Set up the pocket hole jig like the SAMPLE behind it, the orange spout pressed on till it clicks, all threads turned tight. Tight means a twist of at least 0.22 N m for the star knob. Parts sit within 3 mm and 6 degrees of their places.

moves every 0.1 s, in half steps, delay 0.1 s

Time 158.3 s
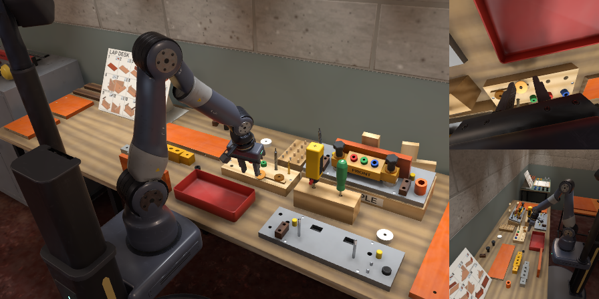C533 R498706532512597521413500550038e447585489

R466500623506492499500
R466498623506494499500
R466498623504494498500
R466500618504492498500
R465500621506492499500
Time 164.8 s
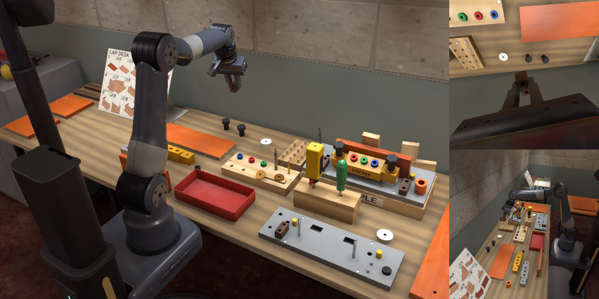C533 R496658588514594532408500540021e443586499

R557478382498506501500
R555484383
R557486382499504498500
R557490382499506498500
R557494382498506501500
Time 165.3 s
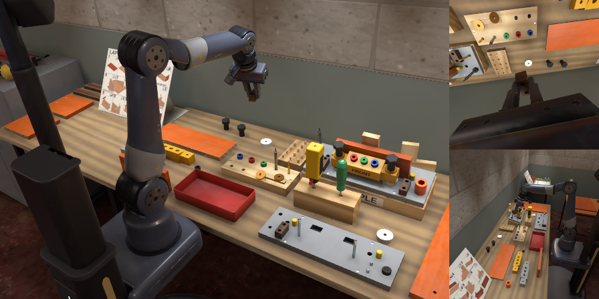C533 R511654555515594532410500544021e439582482

R559496381498506501500
R557498382
R557500382499504498500
R559504381499506498500
R558506384498506501500
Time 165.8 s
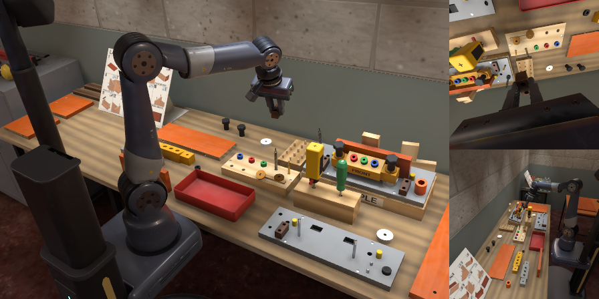C533 R526653522517594531412500548021e439581475

R559508381498506501500
R559510381
R558512384499504498500
R559518381499506498500
R557522382498506501500
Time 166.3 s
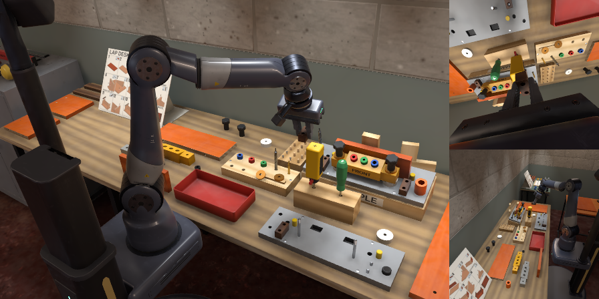C533 R541657489518594530415499552021e448583470

R558526384498504501500
R559532385499504498500
R555538387499504498500
R554544390499506498500
R552556395
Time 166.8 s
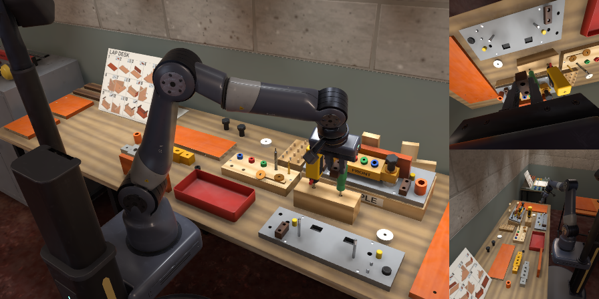C533 R556666457519594529417499555021e465590460

R550566399498504501500
R545578408498504501500
R540590419499504498500
R533604436
R525614452499502498500
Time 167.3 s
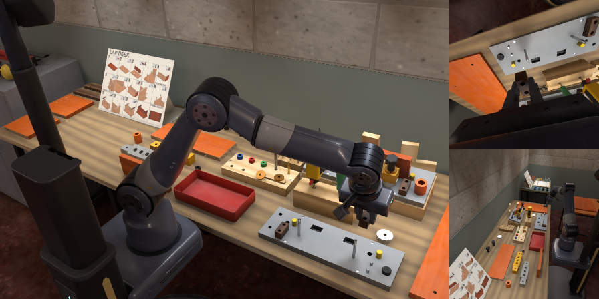C533 R567689433520594529418499558021e482604446

R513602473
R505582488498502501500
R501556497
R500534500
R498514501
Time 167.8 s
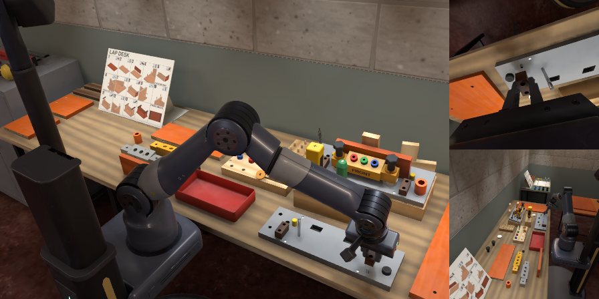C533 R569710429519594528419499559021e489613442

hold
hold
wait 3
R497498504
hold
R497498504
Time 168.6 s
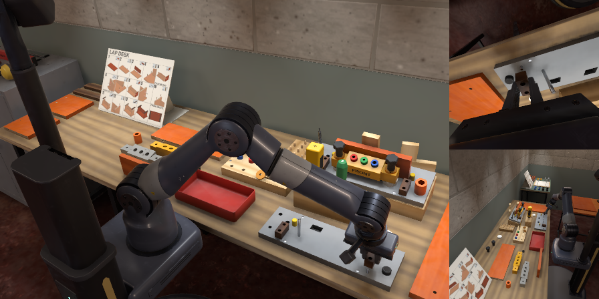C533 R569710429520594528419499559021e490613442

hold
hold
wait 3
R498510501502500499500
R498522501
R500524500
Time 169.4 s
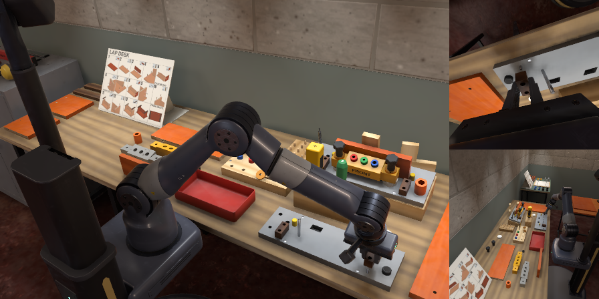C533 R569712429520594529419499559021e490614442

R500522500
R498518501
R498512501
R498508501
R498506501
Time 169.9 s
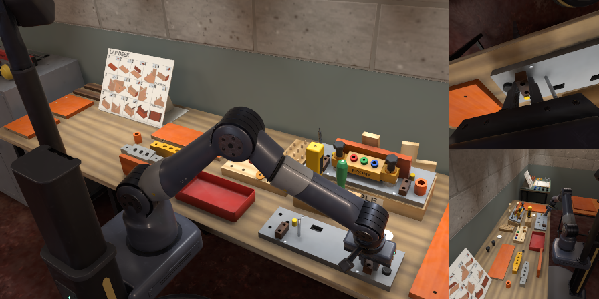C533 R569717429520594529419499559021e492616441

R498504501
hold
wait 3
R498500501500500500510
R498500501500500500509
hold
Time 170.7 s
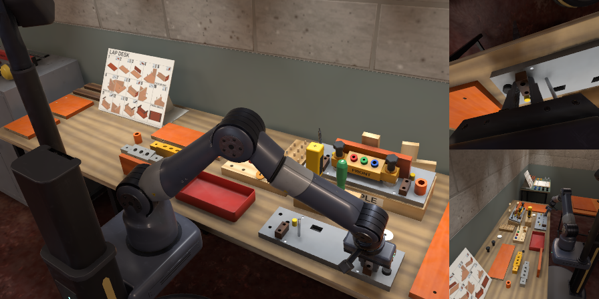C533 R569718429520594529419499559029e492617441

R501498502
R500494500
R496486497
R494474492
R491466491
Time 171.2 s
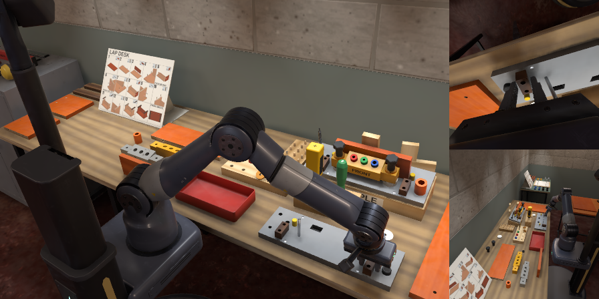C533 R568715429520594529419499559030e491615441

R492440493500502500530
R495404498498506501500
R495378507498510501500
R493370517498514501500
R489376528496514502500
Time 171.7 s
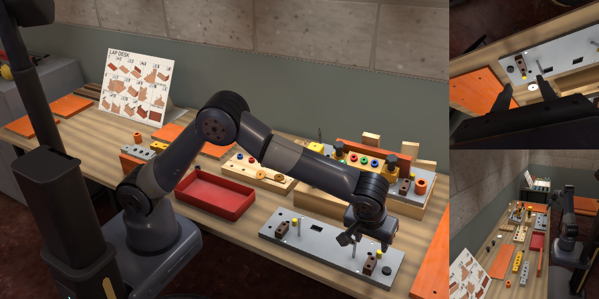C533 R567689429521594526424500565060e481604445

R487380540497514504500
R482388558497516504500
R476400577496518504500
R470422596496520504500
R466450607497520504500
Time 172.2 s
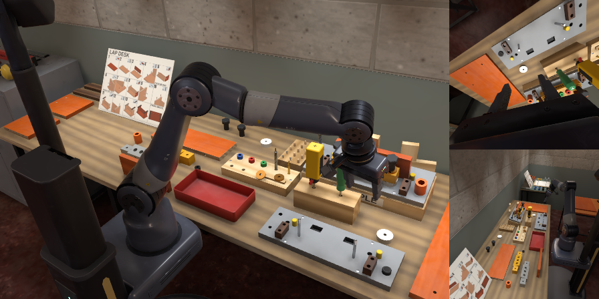C533 R562661447522596519435500576060e468592458

R463472617497520504500
R462490620498522505500
R463498622498522505500
R463500622498522505500
R460500621496522506500
